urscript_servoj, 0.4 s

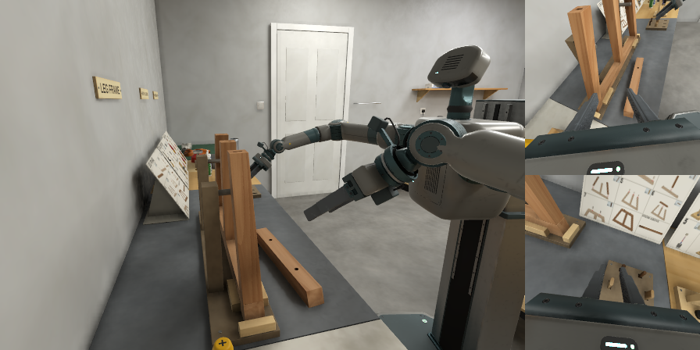R joints 92 69 -105 82 -84 28 -14, 772 -531 101, 72 20 -66, 37 -92 12, 34. L joints 96 86 -78 129 -80 53 -2, 537 324 280, 56 -52 -64, -71 -70 -6, 68. Torso joints 595. Base. Camera 664 898 514, 0 -97 -26, -100 0 -1
servoj([1.6103, 1.1973, -1.8400, 1.4379, -1.4616, 0.4937, -0.2424]) # right
rq_move(186) # right
servoj([1.6753, 1.4962, -1.3691, 2.2462, -1.3979, 0.9255, -0.0421]) # left
rq_move(119) # left
set_torso([0.595])
set_base([0.000, 0.000, 0.0000])

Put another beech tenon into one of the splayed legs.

servoj([1.5840, 1.2041, -1.8390, 1.4177, -1.4522, 0.4434, -0.0968]) # right
set_base([0.000, 0.000, 0.0002])
